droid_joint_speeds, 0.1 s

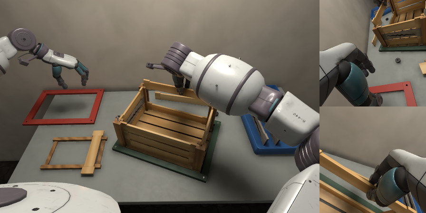R joints 136 30 -90 99 62 -82 69, 836 -10 202, 3 -5 -100, 100 1 3, 2, tips 22 45 153, 30 68 154, 6 67 154. L joints -25 104 69 95 118 -65 -36, 721 464 202, 0 0 -100, -64 76 0, 60, tips 21 -18 153, 29 -98 155, 5 -98 155. Torso joints 285. Base. Camera 191 -175 764, 65 28 -71, 36 -93 -3

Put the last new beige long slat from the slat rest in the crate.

[-0.02, 0.01, 0.02, -0.06, 0.04, 0.07, -0.12, 1.00, 0.000, 0.000, 0.000, 0.000, 0.000, 0.000, 0.000, 0.000, 0.000, 0.00, 0.00, 0.00, -0.01, 0.00, 0.00, 0.00, 0.49, 0.000, 0.000, 0.000, 0.000, 0.000, 0.000, 0.000, 0.000, 0.000, 0.000, 0.000, 0.000, 0.00]
